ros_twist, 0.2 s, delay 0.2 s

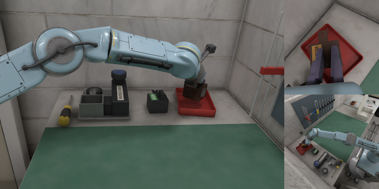R 811 387 114, 57 59 -57, 72 -69 1, 13. Base. Camera 503 -332 433, 13 88 -45, 99 -12 5

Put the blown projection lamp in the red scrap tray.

twist: {linear: {x: 0.001, y: 0.000, z: -0.008}, angular: {x: 0.00, y: 0.00, z: 0.00}}
gripper: {position: 0.000}
cmd_vel: {linear: {x: 0.000, y: 0.000}, angular: {z: 0.00}}
